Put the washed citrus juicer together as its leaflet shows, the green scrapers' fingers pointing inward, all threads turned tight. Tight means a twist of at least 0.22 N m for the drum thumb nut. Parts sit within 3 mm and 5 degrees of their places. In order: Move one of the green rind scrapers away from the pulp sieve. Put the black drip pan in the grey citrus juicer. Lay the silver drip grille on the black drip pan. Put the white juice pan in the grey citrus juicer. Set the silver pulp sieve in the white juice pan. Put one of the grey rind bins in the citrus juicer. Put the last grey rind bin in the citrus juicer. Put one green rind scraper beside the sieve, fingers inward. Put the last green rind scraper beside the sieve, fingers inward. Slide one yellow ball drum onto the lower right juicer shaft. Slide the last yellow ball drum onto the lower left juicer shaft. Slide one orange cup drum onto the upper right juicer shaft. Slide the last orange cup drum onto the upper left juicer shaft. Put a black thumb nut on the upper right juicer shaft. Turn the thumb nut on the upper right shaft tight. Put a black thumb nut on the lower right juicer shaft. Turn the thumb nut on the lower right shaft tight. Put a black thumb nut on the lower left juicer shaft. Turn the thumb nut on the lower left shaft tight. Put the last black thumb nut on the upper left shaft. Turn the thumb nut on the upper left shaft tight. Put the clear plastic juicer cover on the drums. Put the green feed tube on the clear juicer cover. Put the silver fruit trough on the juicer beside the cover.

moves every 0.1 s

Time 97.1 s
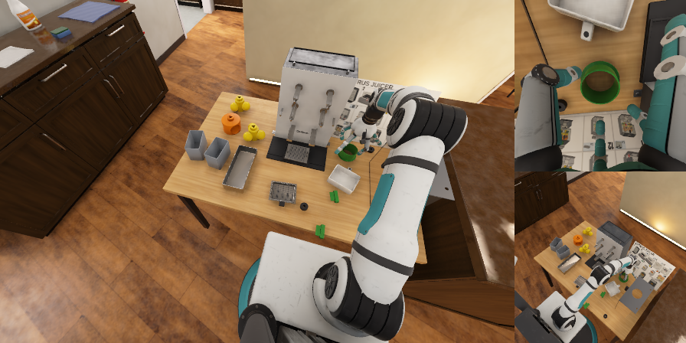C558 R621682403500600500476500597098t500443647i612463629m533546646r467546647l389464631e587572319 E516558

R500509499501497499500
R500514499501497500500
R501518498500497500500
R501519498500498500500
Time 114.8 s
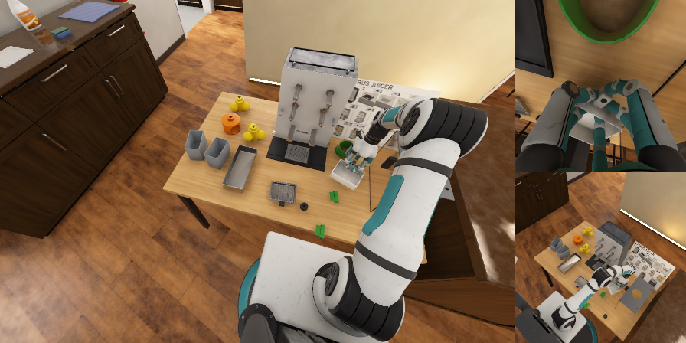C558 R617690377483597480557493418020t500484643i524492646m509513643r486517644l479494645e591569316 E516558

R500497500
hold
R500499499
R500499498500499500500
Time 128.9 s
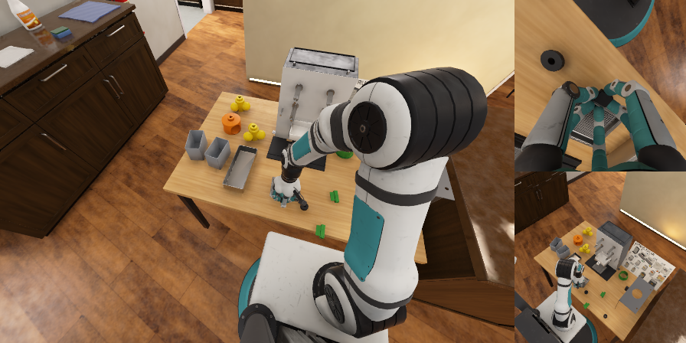C558 R533691336497599488411503546020t500482645i522493647m510515645r487513645l482496645e547541293 E516558

R503492506
R505486513500501499500m488481486r520488487l523499486
R508478522500502499500
R511470529
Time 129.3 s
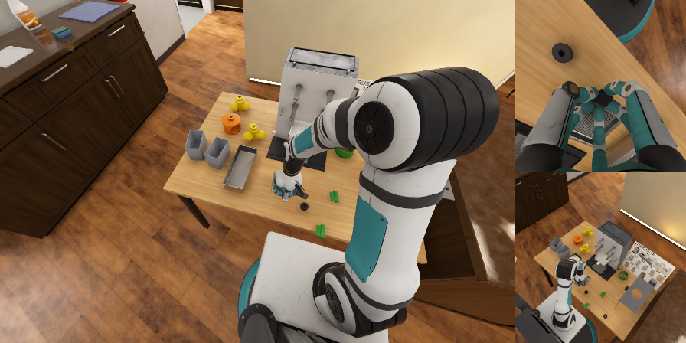C558 R535685342498599488412504547020t500482645i522493647m510515645r488513645l482496645e549540291 E516558

R514464535501502499500t500517490i471508482r521488487l523498487
R516461538501503499500
R517460540501504499500r521489487l523497487
R518462540501504499500
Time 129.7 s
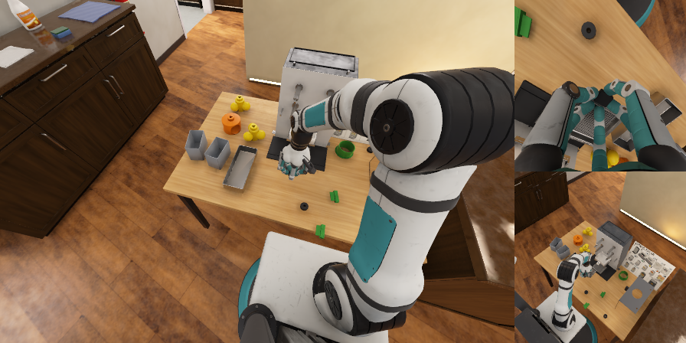C558 R542668359498599489414504551020t500482645i522492647m510515645r488514645l482496645e553539290 E516558

R518469540501503499500
R517477541502503499500r521490487l523496487
R515486540
R513493538501501500500
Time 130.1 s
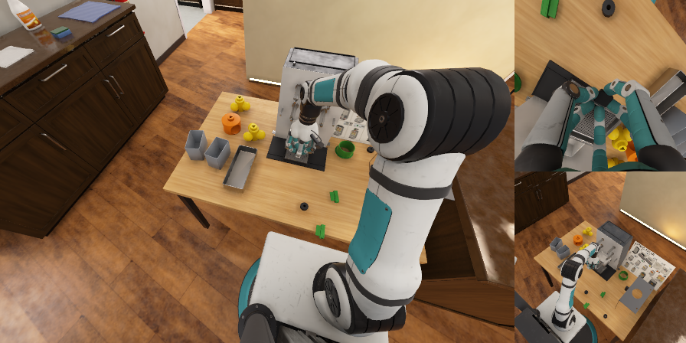C558 R548658375499600490416504555020t500482645i523492647m511514645r488514645l482496645e555542296 E516558

R511498534t500516490m488482486l523495487
R510500529
R508501521
R505500514
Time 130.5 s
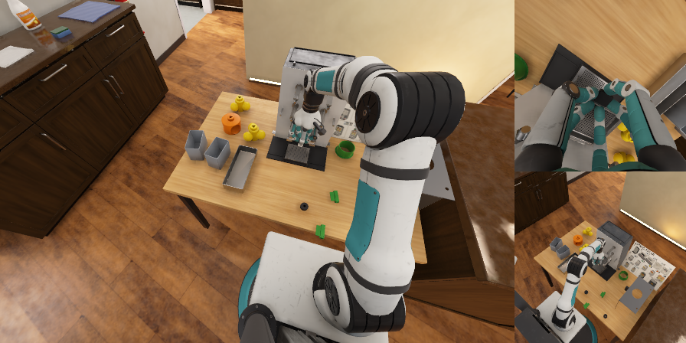C558 R553658390499599490417504555020t500482645i523492647m511514645r488514645l482496645e556549306 E516558

R503499507t500517490i471509482m487482486r522491487l523494487
hold
hold
hold
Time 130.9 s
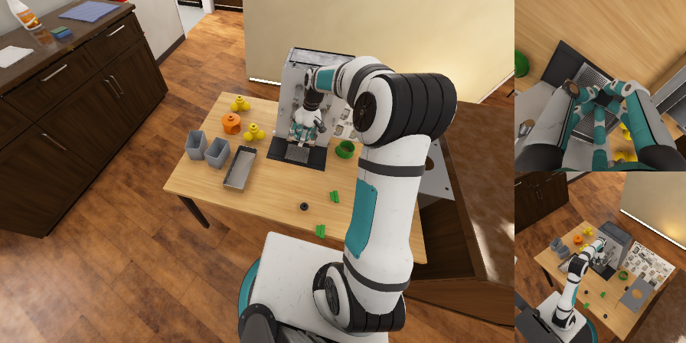C558 R554658393499600490417504555020t500482645i523492647m511514645r489514645l482495645e557550307 E516558

Rl523493488
hold
hold
R501499501r522492487l523493487
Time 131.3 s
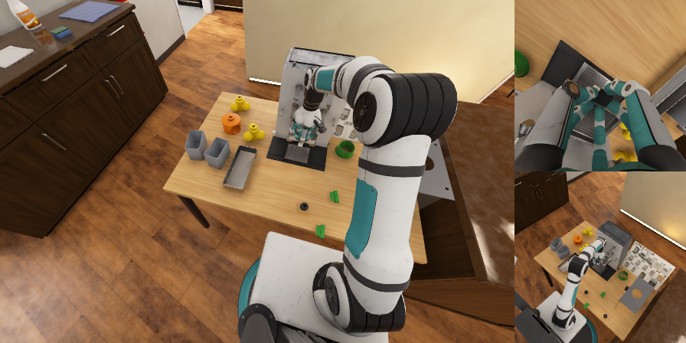C558 R554658393499600490417504555020t500482645i523492647m511514645r489514645l482495645e557550307 E516558

R502499504
R503500507501501500500
R504500509r522493488l522492488
R504501510
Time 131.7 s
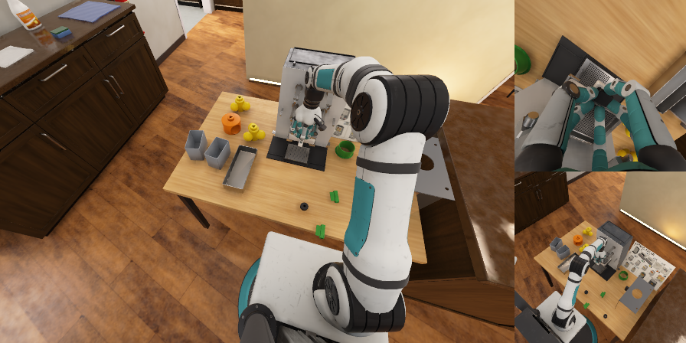C558 R555658397499600491417504556020t500482645i523492647m511514645r489514645l482495645e557552309 E516558

R504502509501500500500
R503504507501501500500
R503505504
R502506502
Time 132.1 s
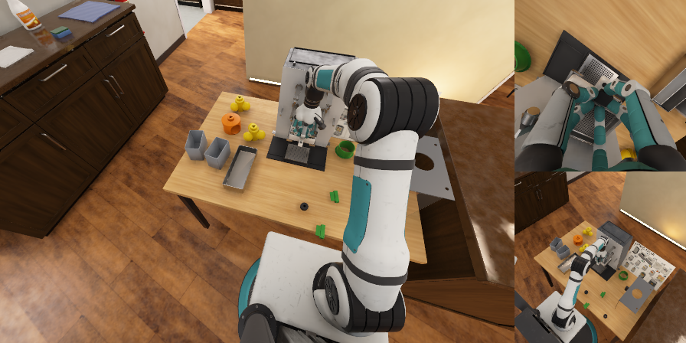C558 R556661400499600492418504556020t500482645i523492647m511514645r489514645l482495645e558555312 E516558

R501507500
R500507499
R500505499
R501503499
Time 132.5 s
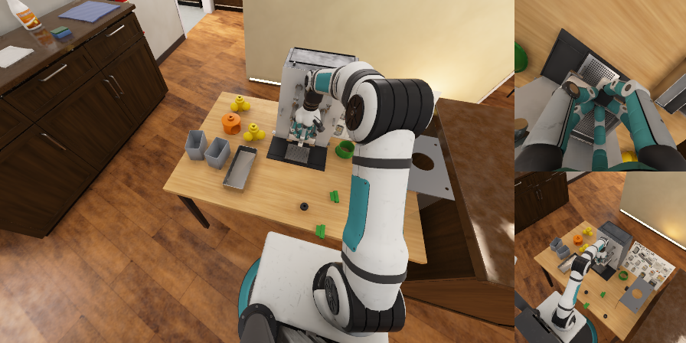C558 R556664400499600492418504556020t500482645i523492647m511514645r489514645l482495645e558556313 E516558

R501501499
R501500499m488482487l522491488
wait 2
Rt500509495i484505492m494491494r509495495l511499495
Rt500501500i499500500m499500500r500499500l500501500
Rt500499500i501500500m500501500r500501500l499500500
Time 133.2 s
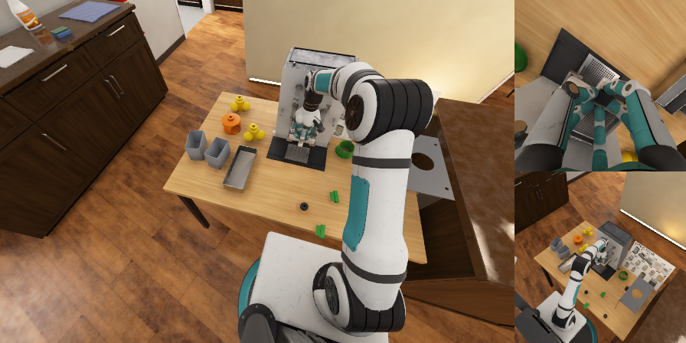C558 R556664400498600492418503556021t500481646i524492647m511515645r488514645l482495645e558556314 E516558

Rr500501500l499499500
Rt500499499m500500499
Ri500500499r500502500l499498500
R500500499t500495500i504499500m503504500r498505500l495497500
Rt500489500i507498499m506509500r494511500l489495500
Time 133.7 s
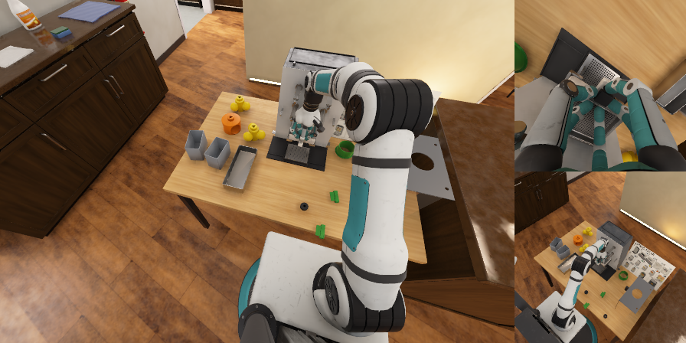C558 R556665400499600492418503556025t500479645i526491647m512516645r487515645l480495645e558556314 E516558

Rt500488501i509497499m508511501r492514501l485494501
Rt500492501i505498500m506508501r492514502l485494502
Ri501500500m503504501r493512502l488495502
Rl491496502
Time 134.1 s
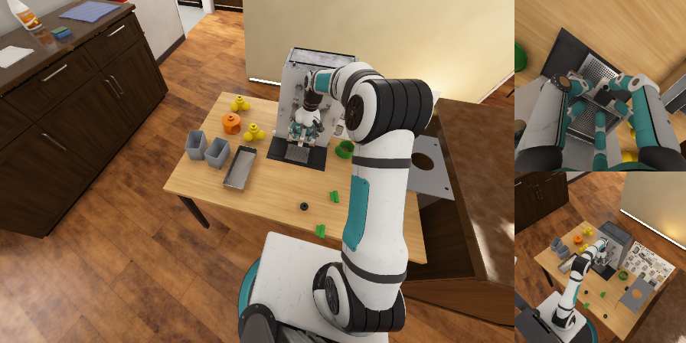C558 R556664400499600492418503556050t500467646i533489647m519527646r480528645l467489645e558556314 E516558

Rr496507502
Rr497505502l496498502
Rr497503502l497499502
Rr498502502
Rl498500502
R501500498r499501502l499500501
R501498498r499500502l500501501
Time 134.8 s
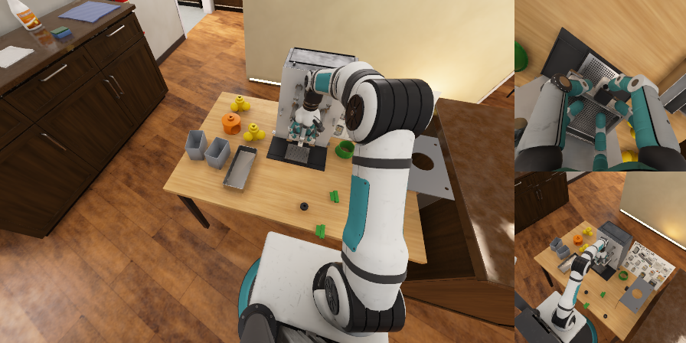C558 R556664400499600492418503556053t500467647i532490646m520527646r479531647l465488647e557556314 E516558

R500493497r499499502
R499488494r500498501l503502500
R498485489r502497499l504501499
R496486482r502497498l503501499
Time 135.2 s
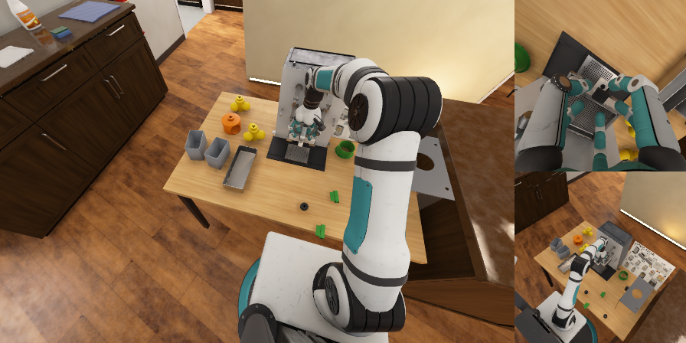C558 R555660398499600492418503556052t500467647i532490646m520527646r479529648l467489647e557553310 E516558

R494487476
R492490472r501499499
R493494473
R495497478
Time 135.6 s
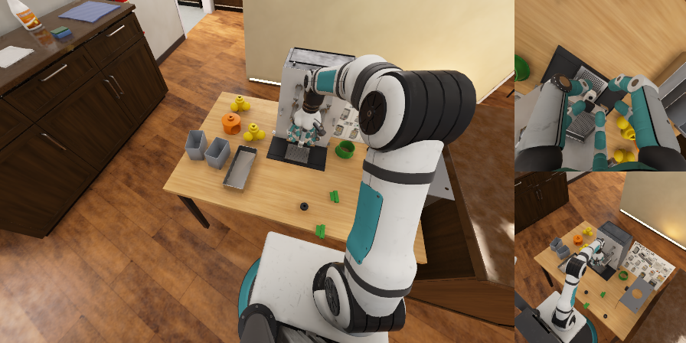C558 R552656388499600492418503556050t500467647i532490646m520527646r480527646l468489647e556546302 E516558

R497498485
hold
hold
hold
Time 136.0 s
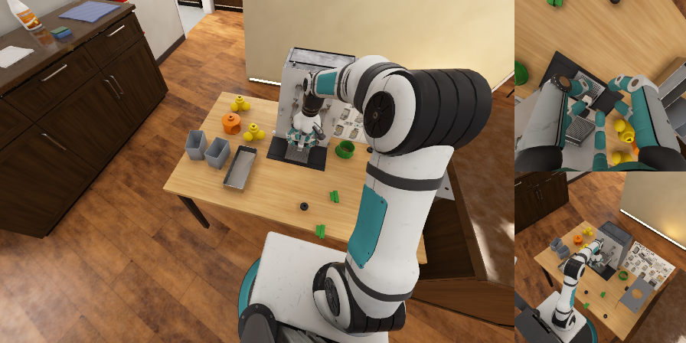C558 R551656383499600492418503556050t500467647i532490646m520527646r480527646l468489647e556544299 E516558

hold
R491500498t500502500i499500500m499499500r501499500l502501500
R479502497t500505500i495501500m497496500r503496500l505502500
R467504496501500500500t500505500i492503500m495494500r505493500l508503500
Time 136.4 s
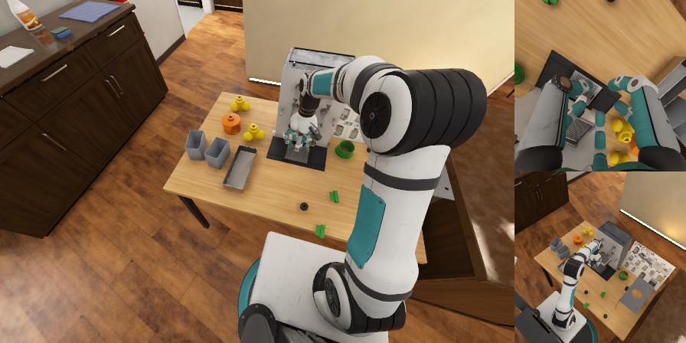C558 R548656383499600492418503556049t500468647i531490646m519526646r481527646l469490647e554544299 E516558

R457506496502501500500t500505500i496502500m497496500r503496500l505501500
R449507496t500505500i495502500m497496500r503496500l505501500
R444508497502501501500t500501500i499500500m500499500r501499500l501500500
R441507498503502501500t500506497i490503496m494492496r506492496l510503496
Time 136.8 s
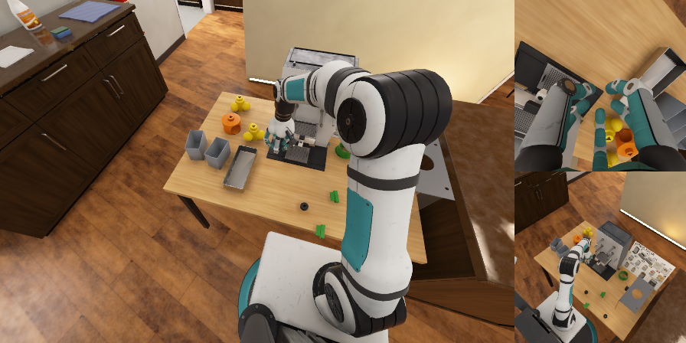C558 R524660382499600494418502558035t500475647i525492647m515521646r485521647l476492647e546545300 E516558

R440507498503502501500t500501500i499500500m500499500r501499500l501501500
R440507497503502501500t500502499i497501499m499498499r502498499l503501499
R441507497504502502500t500507497i491503496m495492496r506492496l509503496
R441507497505502502500t500500501i501500501m501501501r499501501l499500501
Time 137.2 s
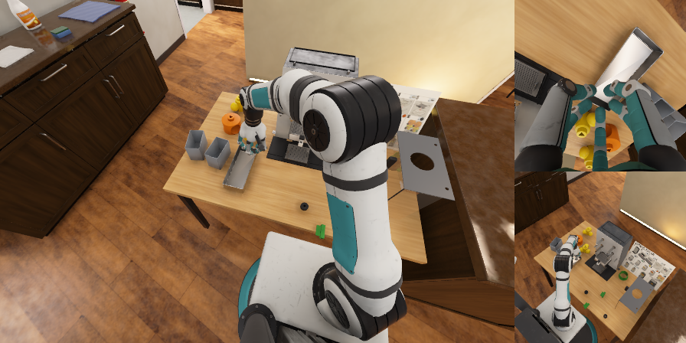C558 R497664382498600499420499560026t500478645i520494645m513517645r488517645l481494645e535549301 E516558

R440507496505502502500t500501500i499500500m499499500r501499500l501501500
R441507496505502502500t500504498i493502497m496495497r504495497l507502497
R442507496506503503500t500498501i503499502m501502502r498503502l497499502
R447506496506503503500
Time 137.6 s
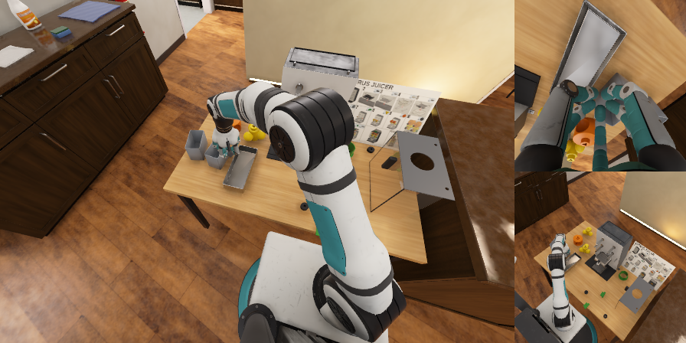C558 R470667381496600507423492563018t500482644i515495643m510513643r491513643l485495643e523555302 E516558

R453505496505502503500
R464503496504501503500i503499501
R476502497504501502500
R489500498
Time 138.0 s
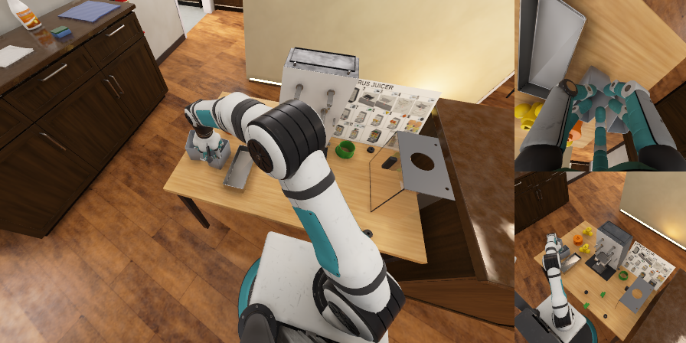C558 R455669380493599513424486564029t500477646i521493647m513518647r487519647l479493647e516559301 E516558

hold
hold
hold
hold
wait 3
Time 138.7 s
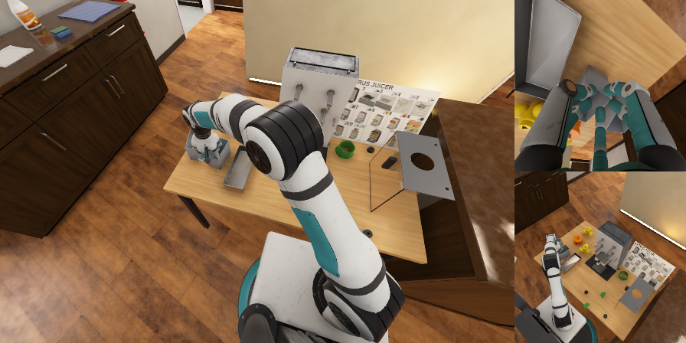C558 R453669380493599514425485564029t500477646i522493647m513518647r487519647l479493647e516559301 E516558

R501498499
hold
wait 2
R500504500
R500509500
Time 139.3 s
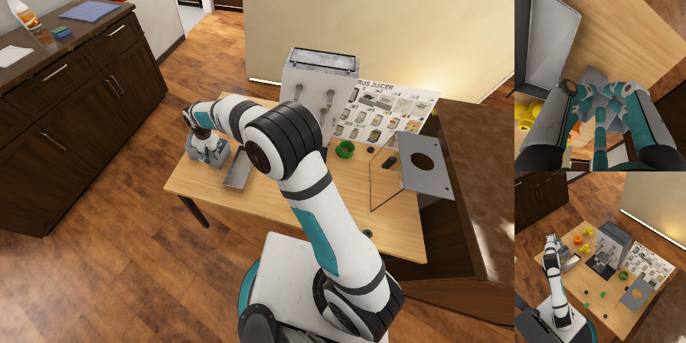C558 R453671380493599514425485564029t500477646i522493647m513518647r487519647l479493647e515560302 E516558

R499514501
R499518502
R499519502
R499516502
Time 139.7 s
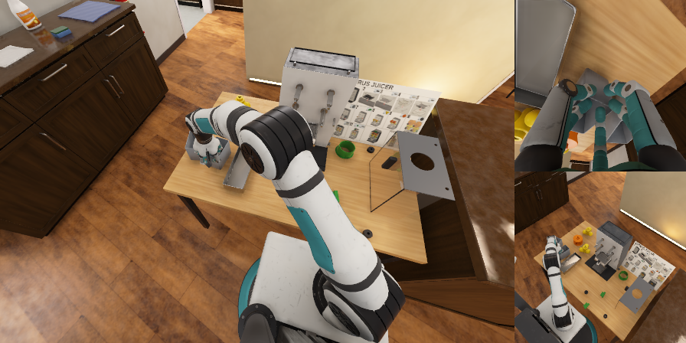C558 R452679381493599514425485564029t500477646i522493647m513518647r487519647l479493647e513564304 E516558

R500511501
R500507500
hold
R501500499
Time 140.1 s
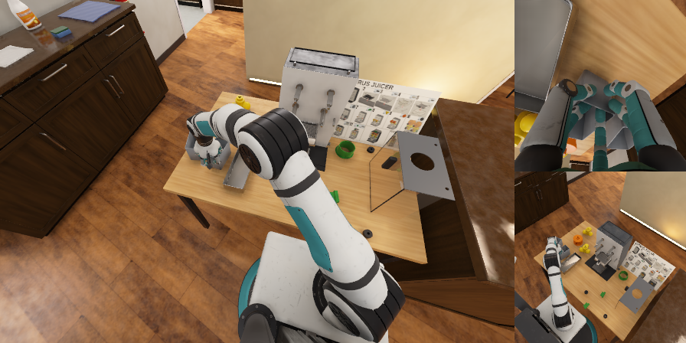C558 R452682382493599514425485564029t500477646i522493647m513518647r487519647l479493647e512567306 E516558

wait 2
Rt500501500i499500500m499499500r501498500l502500500
Rt500505500i495502500m497496500r503496500l505501500
hold
Rt500505500i495502500m497496500r503495500l506502500
